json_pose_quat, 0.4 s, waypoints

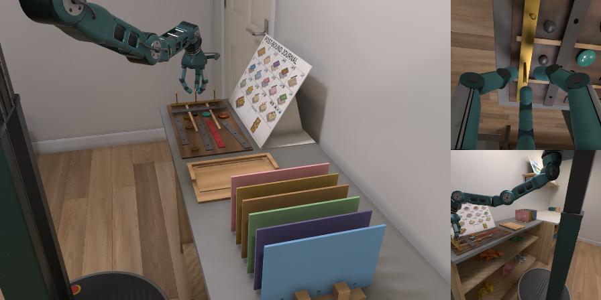R 458 498 77, 0 0 -100, -41 -91 0, 25, tips 0 -21 153, 18 10 152, -18 10 152. Base. Camera 212 -948 630, 21 84 -49, 97 -25 0
{"arm": {"position": [0.458, 0.498, 0.077], "rotation": [0.002, 0.978, -0.208, 0.000], "gripper": 0.025, "thumb": [0.000, -0.021, 0.153], "index": [0.018, 0.010, 0.152], "middle": [-0.018, 0.010, 0.152]}, "base": [0.000, 0.000, 0.000]}

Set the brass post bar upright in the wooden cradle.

{"arm": {"position": [0.458, 0.498, 0.054], "rotation": [0.001, 0.978, -0.208, 0.001], "index": [0.018, 0.010, 0.153], "middle": [-0.017, 0.010, 0.153]}}
